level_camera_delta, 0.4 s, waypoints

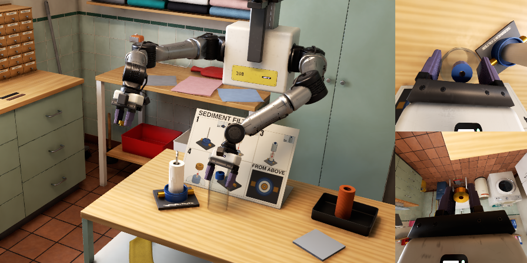R -232 619 1557, -18 91 -38, 92 2 -39, 29. L 112 795 1481, -28 86 -43, -84 0 55, 75. Base. Camera 911, 2 38 92, 100 -5 0

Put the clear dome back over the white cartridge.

R500500500500500500488 L464359510500513500485 B500500500
